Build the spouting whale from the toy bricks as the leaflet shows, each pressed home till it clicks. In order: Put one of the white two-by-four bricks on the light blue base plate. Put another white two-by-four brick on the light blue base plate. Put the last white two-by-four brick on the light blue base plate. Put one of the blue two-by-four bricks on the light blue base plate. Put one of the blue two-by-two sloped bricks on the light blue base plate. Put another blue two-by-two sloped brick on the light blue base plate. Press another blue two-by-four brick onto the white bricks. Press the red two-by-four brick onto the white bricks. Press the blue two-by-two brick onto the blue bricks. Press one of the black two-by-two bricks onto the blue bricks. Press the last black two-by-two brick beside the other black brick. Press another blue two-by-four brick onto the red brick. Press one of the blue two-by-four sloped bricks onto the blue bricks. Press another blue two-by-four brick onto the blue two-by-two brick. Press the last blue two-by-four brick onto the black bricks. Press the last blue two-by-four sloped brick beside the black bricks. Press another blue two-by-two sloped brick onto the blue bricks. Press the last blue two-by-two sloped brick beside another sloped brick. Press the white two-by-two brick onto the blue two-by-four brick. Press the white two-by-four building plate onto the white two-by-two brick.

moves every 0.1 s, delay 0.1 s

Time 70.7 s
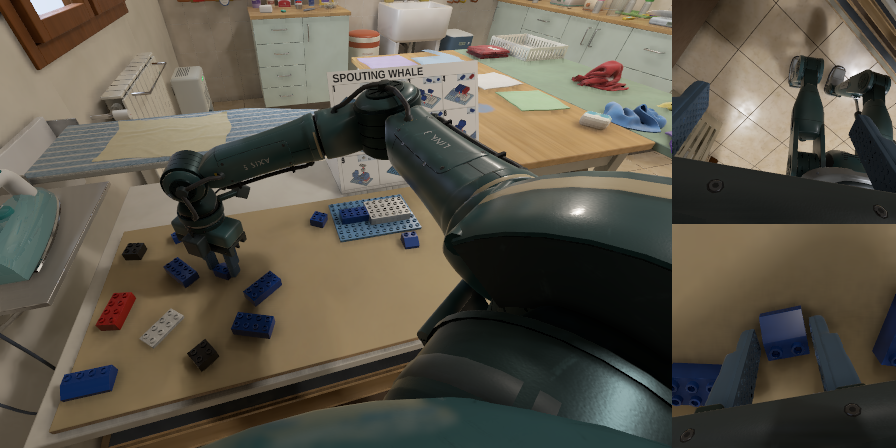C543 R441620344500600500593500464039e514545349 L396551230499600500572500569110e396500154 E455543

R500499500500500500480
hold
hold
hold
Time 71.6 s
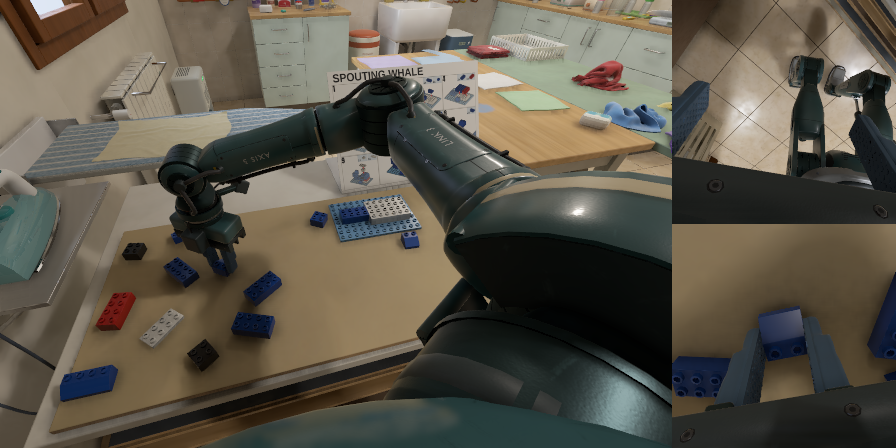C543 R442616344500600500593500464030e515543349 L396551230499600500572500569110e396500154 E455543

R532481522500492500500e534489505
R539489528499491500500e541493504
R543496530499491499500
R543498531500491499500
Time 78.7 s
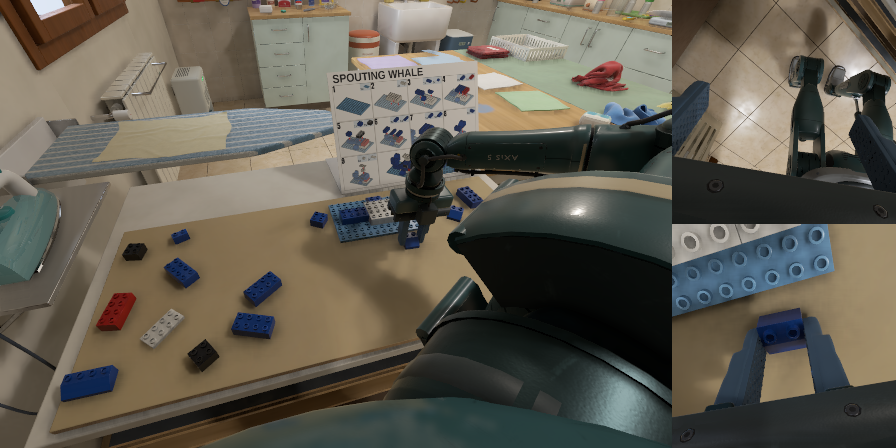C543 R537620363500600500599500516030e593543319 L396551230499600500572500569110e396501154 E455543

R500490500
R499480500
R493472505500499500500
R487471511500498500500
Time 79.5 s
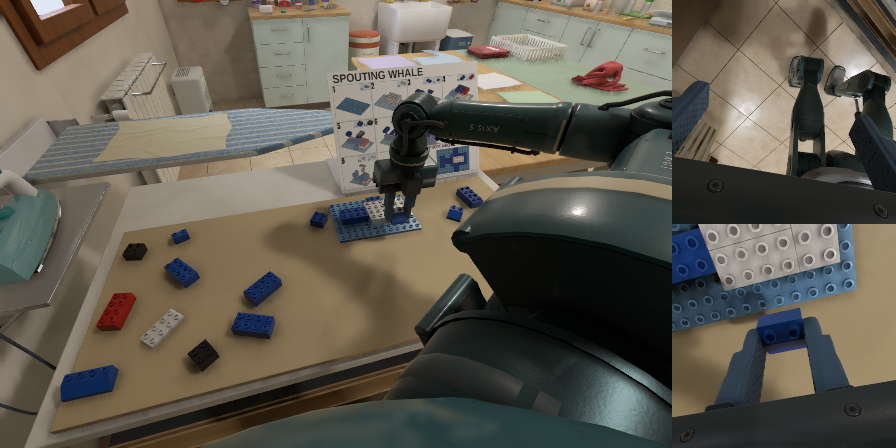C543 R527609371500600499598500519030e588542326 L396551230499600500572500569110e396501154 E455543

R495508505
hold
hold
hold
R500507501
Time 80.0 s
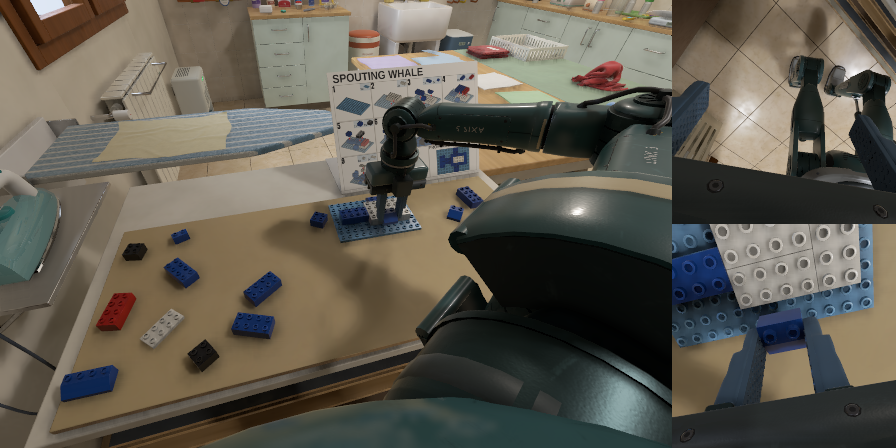C543 R525611373500600500598500520030e585543329 L396551230499600500572500569110e396501154 E455543

R500513502
R500515502
R499512502
R500508501
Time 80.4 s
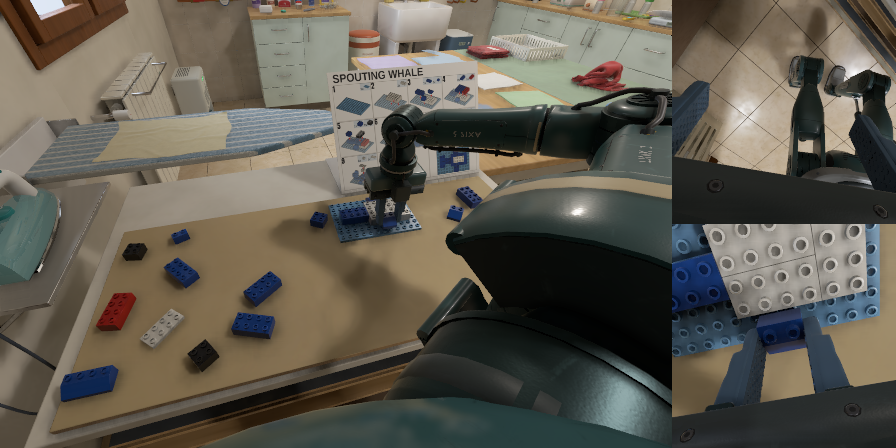C543 R525615373500600500598500520030e584543330 L396551230499600500572500569110e396501154 E455543

R500506501
R500509501
R500511500
R500511500
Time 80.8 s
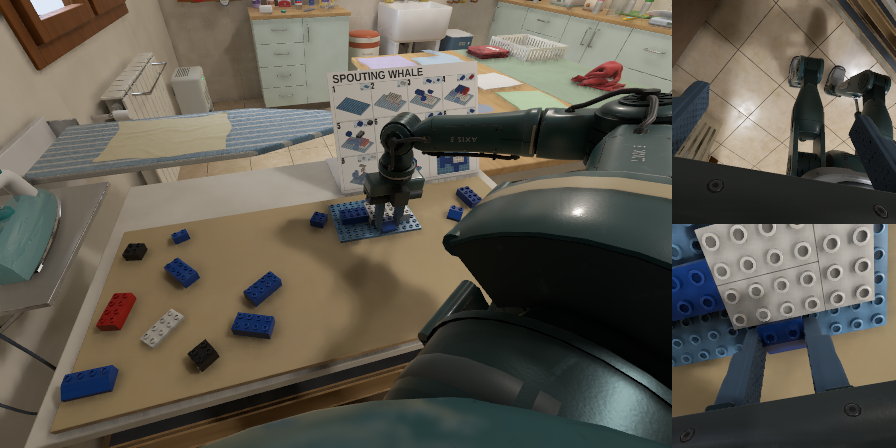C543 R525618374500600500598500520030e583543331 L396551230499600500572500569110e396501155 E455543

R500509500500500500500
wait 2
R500505500
R500501500500500500511
hold
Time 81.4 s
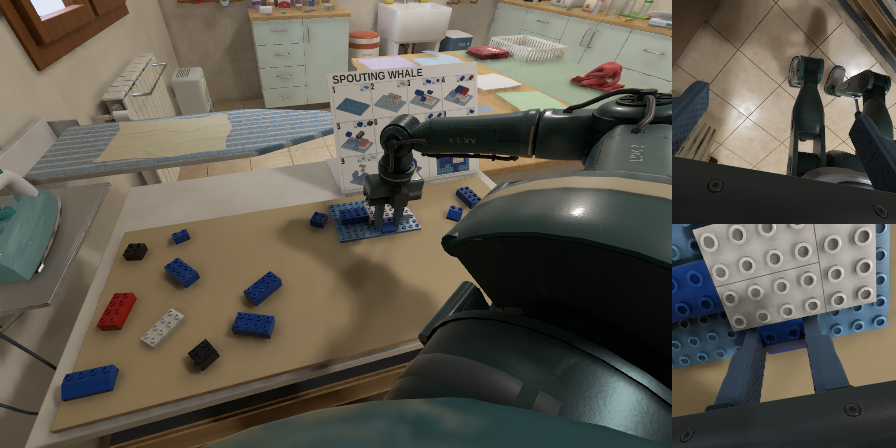C543 R525619374500600500598500520030e583543331 L396552230499600500572500569110e396501155 E455543

hold
hold
R500497500
R500490500
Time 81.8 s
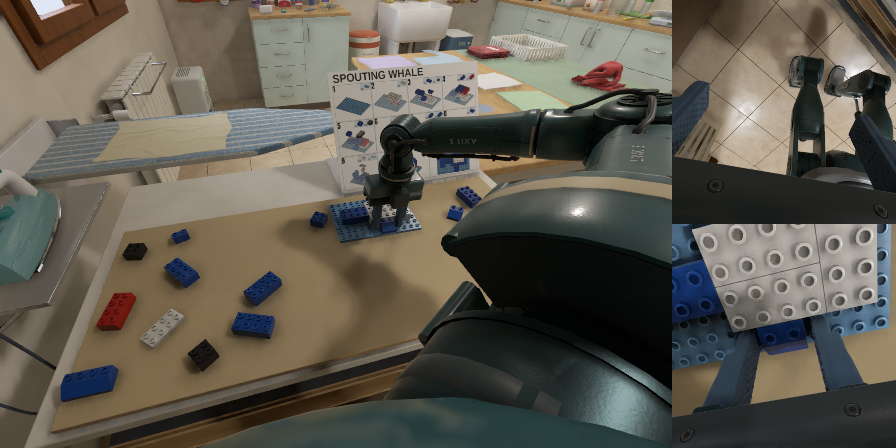C543 R525619374500600500598500520041e583543331 L396551230499600500572500569110e396500154 E455543

R498481498
R489479489500502500500
R478481479500504500538
R468487470500505500500
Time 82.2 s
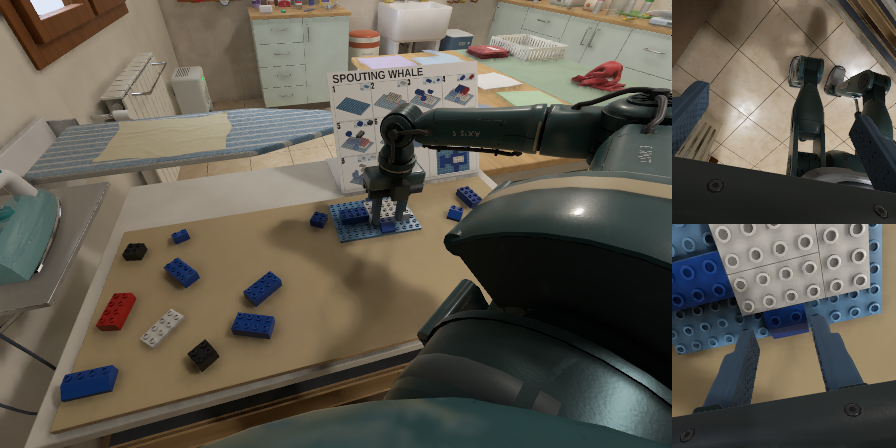C543 R523613372500600500598500519041e584543330 L396551230499600500572500569110e396500154 E455543

R464494465500506500500
R462499462499506500500e482497515
R461500462499506500500e477495517 Le500497500
R461500463500506500500e473496519
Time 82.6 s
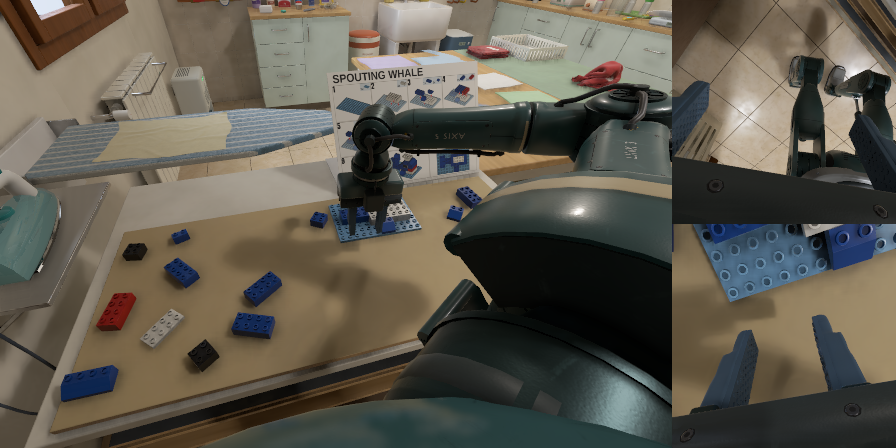C543 R509610358500600500599500511048e579543334 L396552230499600500572500569110e396501154 E455543

R462500463500507500500e470499519
R462500462499507500500e465499518
R462500462500506500500e461497518
R462500462500506501500e458498517
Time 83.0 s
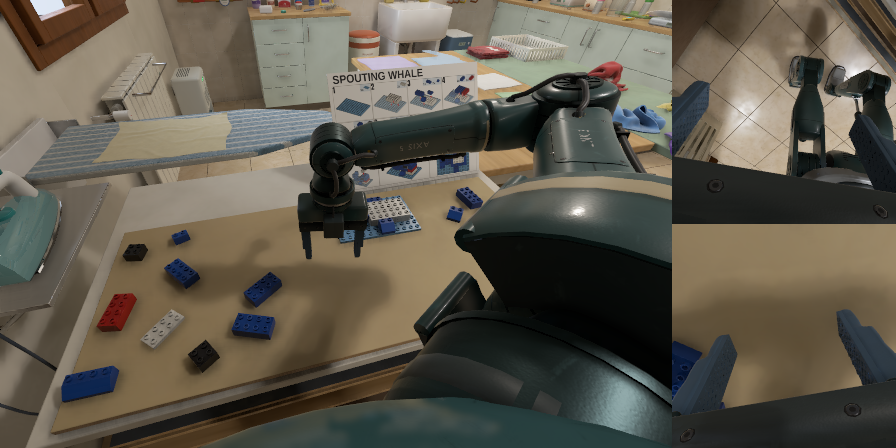C543 R490610341501600500600499501079e562541344 L396552230499600500572500569110e396500154 E455543

R461500463500506501500e454499515
R461500463499506500500e450499513
R462500463500506500500e446499509
R466500467500506500500e451499505
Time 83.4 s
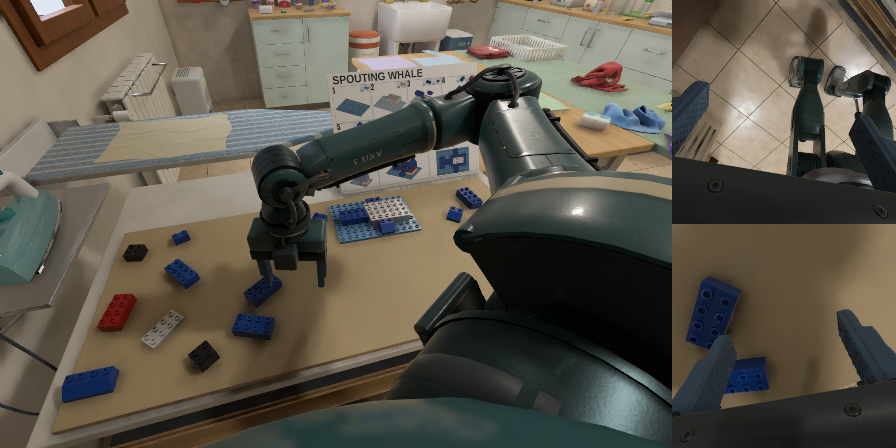C543 R476610327500600500600500493079e546541349 L396552230499600500572500569110e396500154 E455543

R471500471500505501500
R478500478499504501500
R484500484
R491500492500501500500
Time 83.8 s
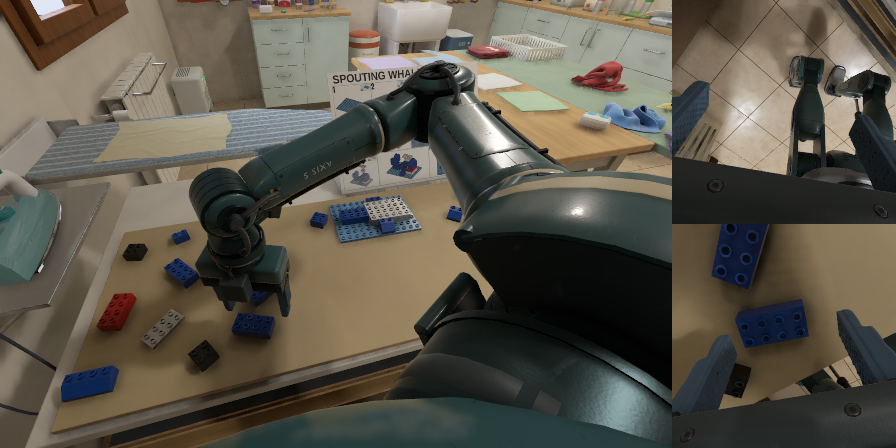C543 R464610315500600500599500486079e528541351 L396552230499600500572500569110e396500154 E455543

hold
hold
hold
hold
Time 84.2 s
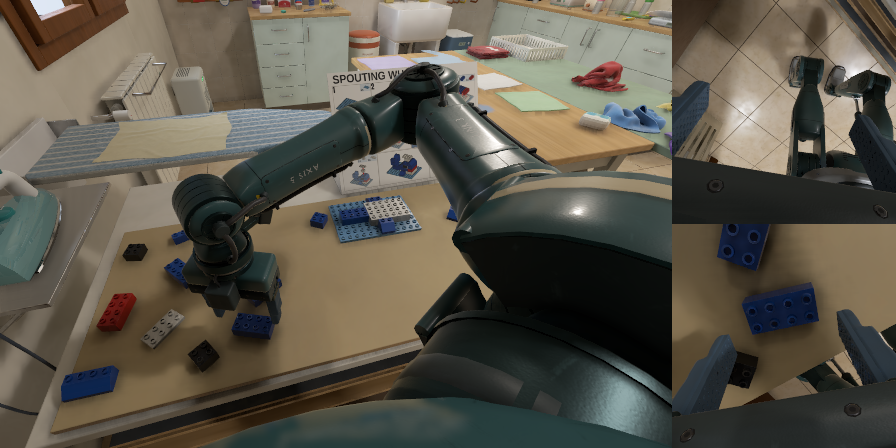C543 R461610313500600500599500485079e525541350 L396552230499600500572500569110e396500154 E455543

R499510502500500500497
R499520503500500500497
R499523503
R500520502500500500495
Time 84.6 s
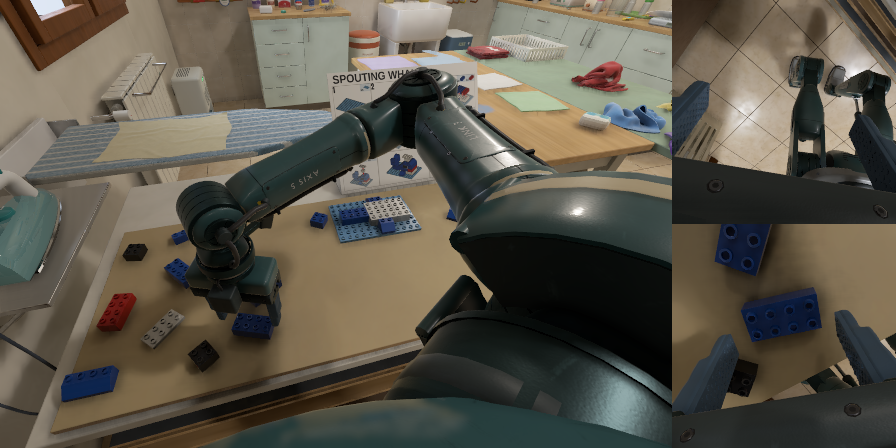C543 R461614314500600500599500485076e525543350 L396552230499600500572500569110e396500154 E455543

R500515500
R500510500
hold
R500502500
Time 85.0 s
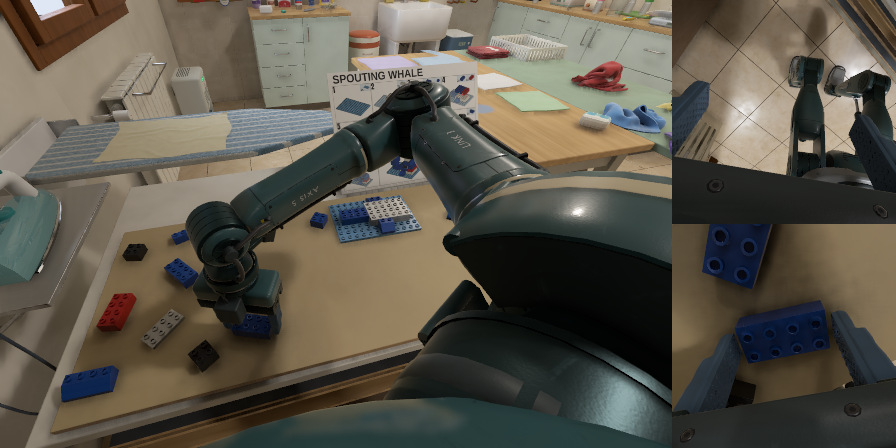C543 R461620314500600500599500485071e524546350 L396552230499600500572500569110e396500154 E455543

hold
R500500500500500500480
hold
hold
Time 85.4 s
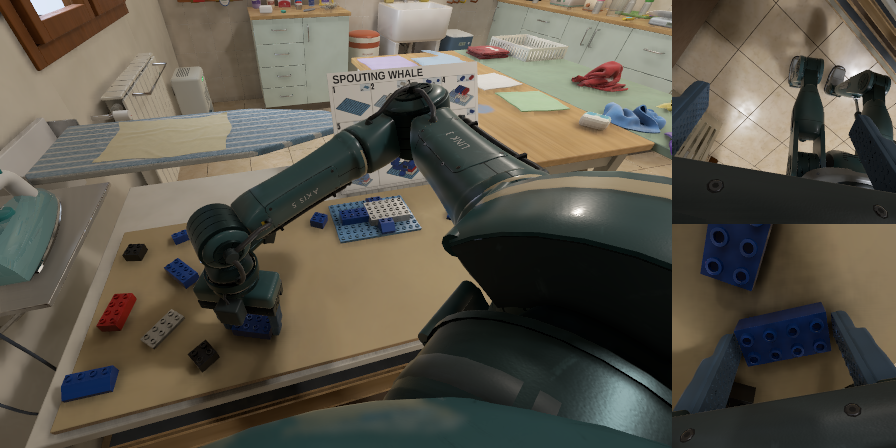C543 R461621314500600500599500485065e524546350 L396552230499600500572500569110e396500154 E455543

hold
hold
hold
R500495500
R500485500
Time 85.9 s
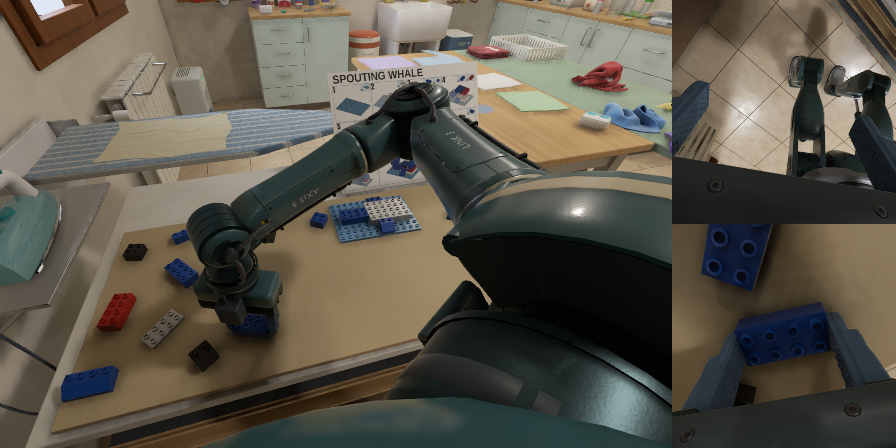C543 R461620314500600500599500485062e524546350 L396552230499600500572500569110e396500154 E455543

R504477504500503500500
R510473513500508500500
R519476523499514500500
R526483532499517500500
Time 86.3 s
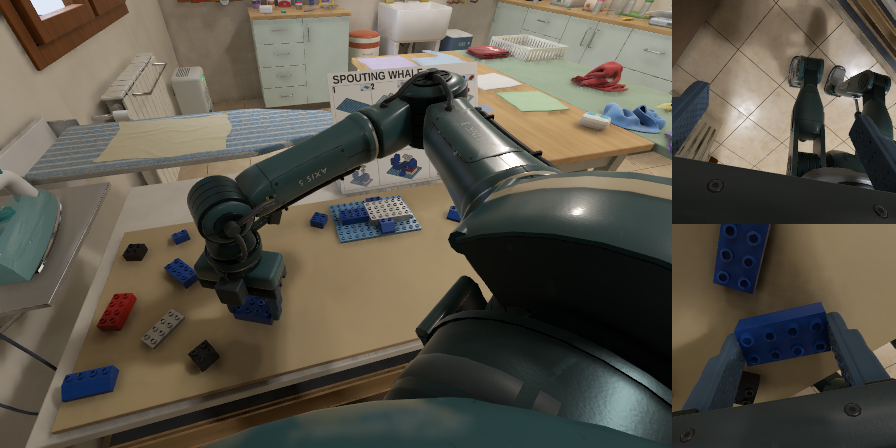C543 R464611318500600500597500477062e528543351 L396552230499600500572500569110e396500154 E455543

R530491537500518500500e548493497
R532496539500519500500e547496494
R532498540500519500500e543499491
R532500540500519500500e540502490
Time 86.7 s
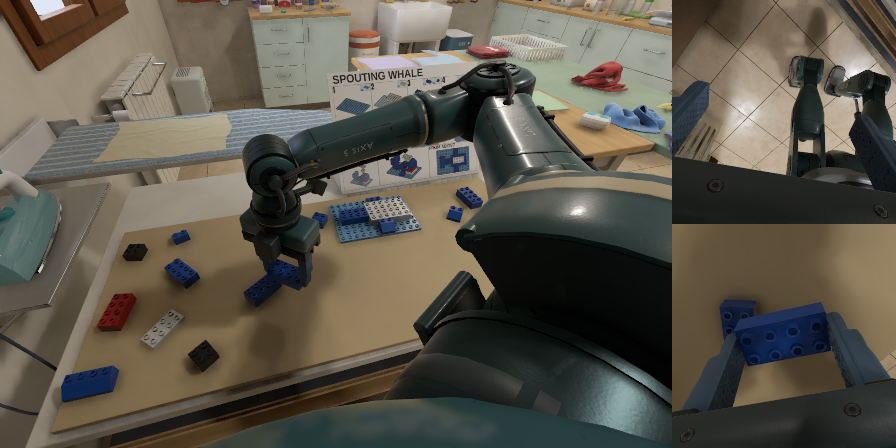C543 R477608333500600499588500452062e547540349 L396552230499600500572500569110e396501154 E455543

R532500540500519500500e536501487
R532500540500518500500
R531500540500518500500
R532500540501519499500
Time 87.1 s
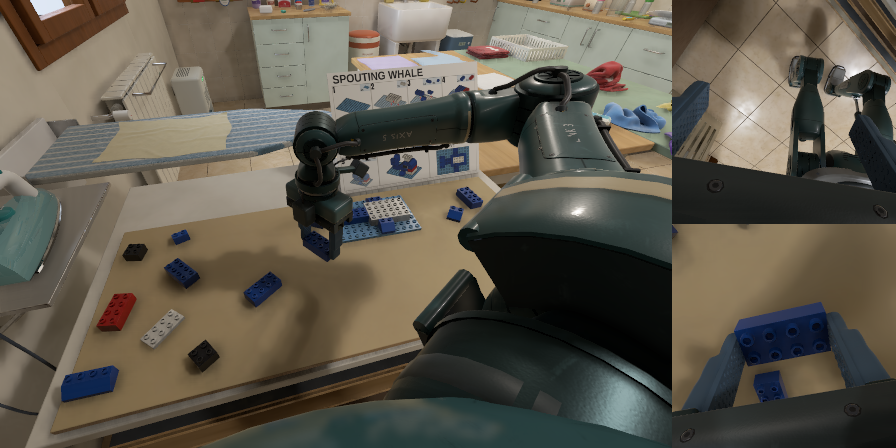C543 R490607350499600499572500430062e563541344 L396552230499600500572500569110e396500154 E455543

R532500539501519499500
R531500539500518500500
R531500540500518500500
R532500540500519500500
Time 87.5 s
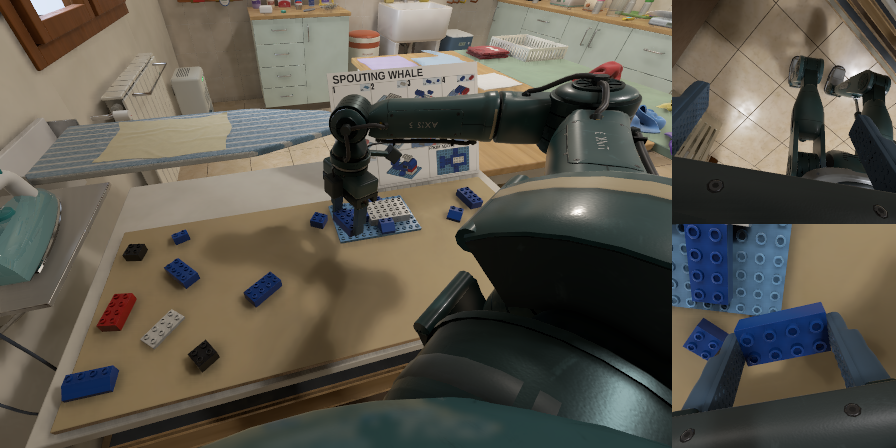C543 R504607366500600499550500414062e572542339 L396552230499600500572500569110e396500154 E455543

R530501537501518500500
R526502533501515500500
R520505526500512500500
R514508517500509500500
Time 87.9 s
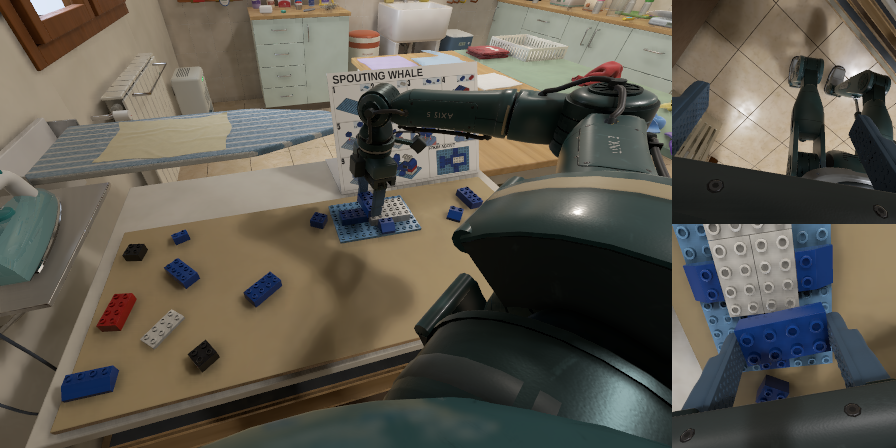C543 R516608381500600500528500404062e576542337 L396552230499600500572500569110e396500154 E455543

R508508509501506500500
R503504504
hold
hold
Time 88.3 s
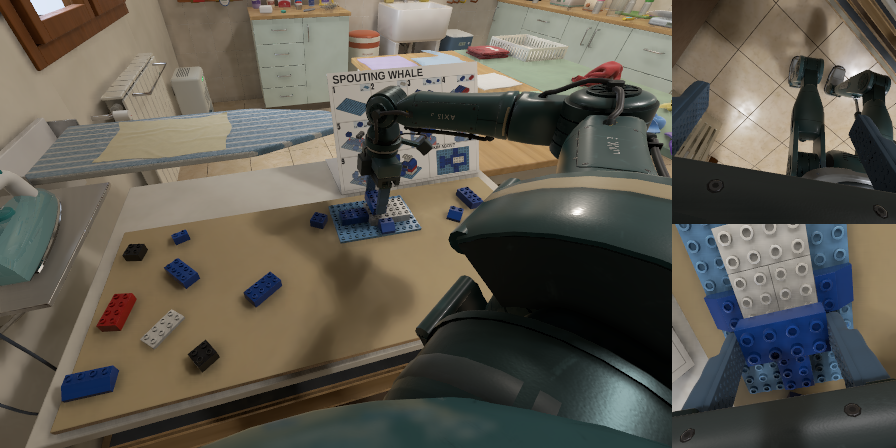C543 R519610384500600500521500402062e576542336 L396552230499600500572500569110e396500154 E455543

hold
R499505500499500499500
R499509501
R499509501
R500506500
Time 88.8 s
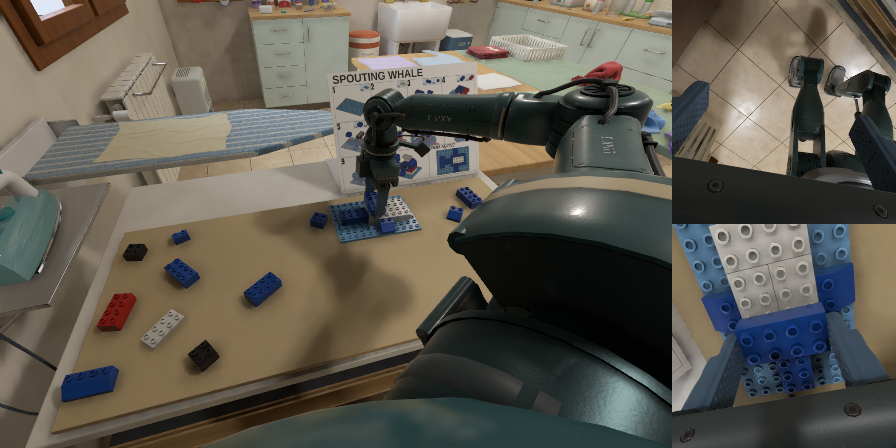C543 R518612384501600499521499402062e575543337 L396552230499600500572500569110e396500154 E455543

R500503500
hold
hold
R500507500
R500511500
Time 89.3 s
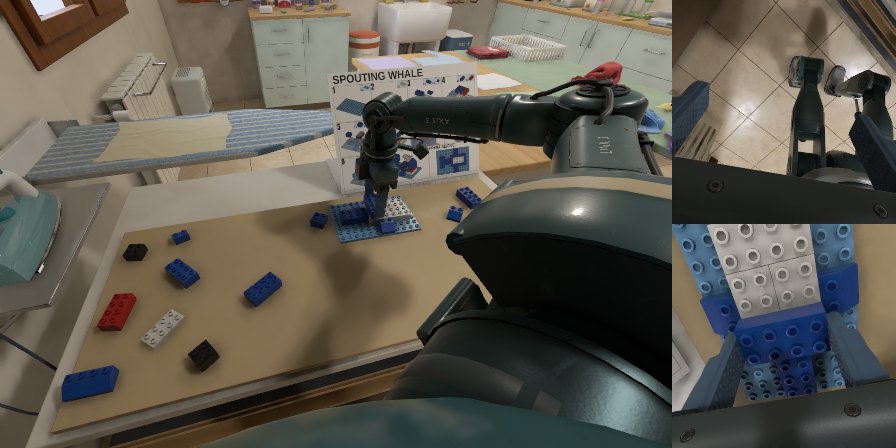C543 R518613385501600499521499402062e574543338 L396552230499600500572500569110e396500154 E455543

R500516500
R501521500
R501521500
R501521500
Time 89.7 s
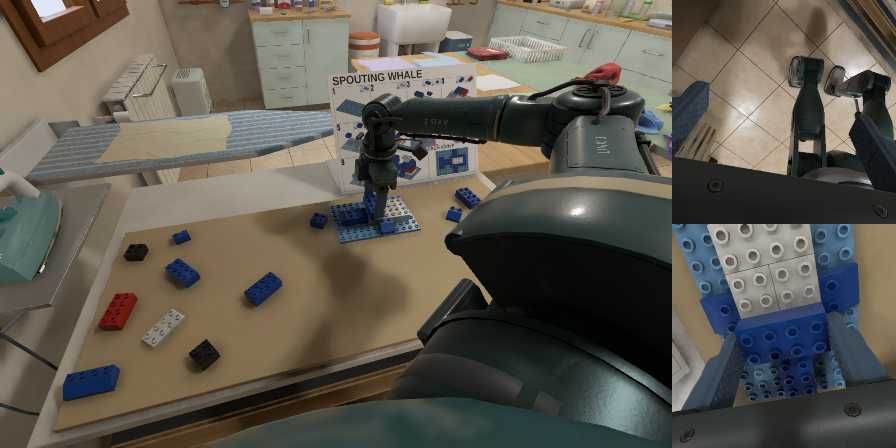C543 R518614386501600500521500402062e574543339 L396552230499600501572500569110e396501155 E455543

hold
hold
R501511500
R501503500499500499511
R501501500
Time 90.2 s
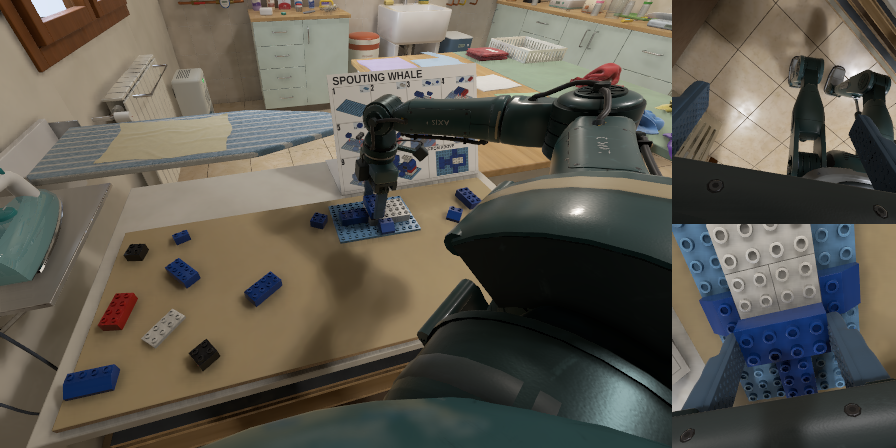C543 R518614385500600500521500402062e574543338 L396552230499600500572500569110e396501155 E455543

R500499500
hold
R500497500
R500489501500500501500
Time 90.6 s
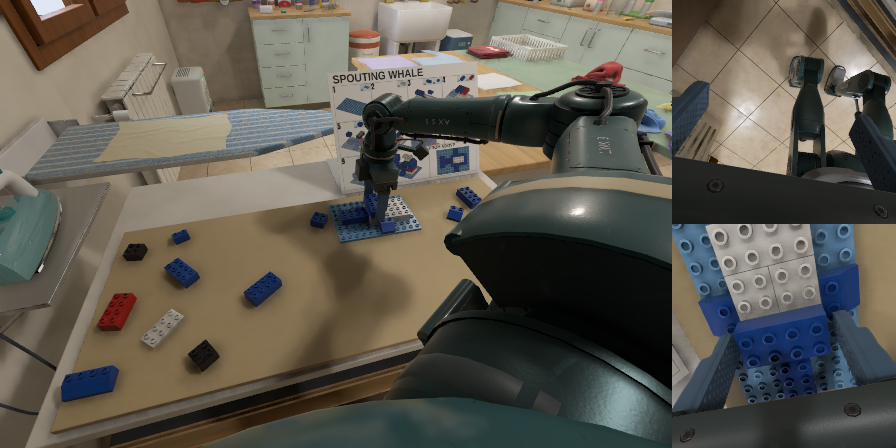C543 R518614385501600499521499402073e574543338 L396552230499600500572500569110e396500154 E455543

R500481500
R500485500
R500494500
hold
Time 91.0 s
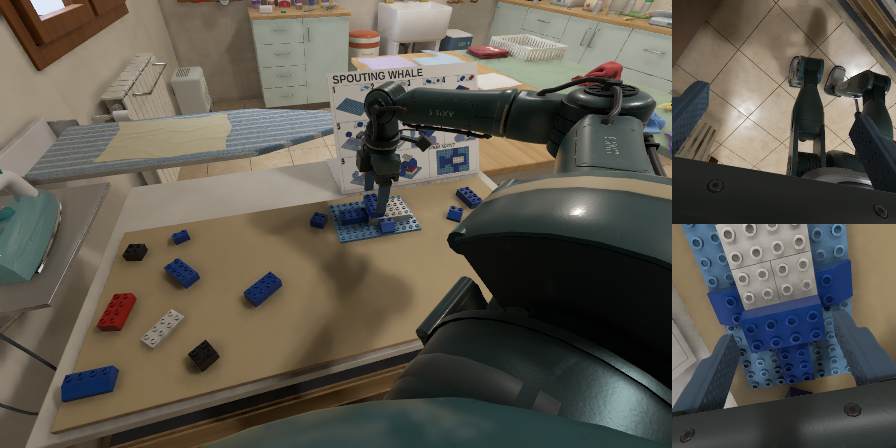C543 R518608385500600499521499402073e575542337 L396552230499600500572500569110e396500154 E455543

R500500500501500500470
hold
hold
hold
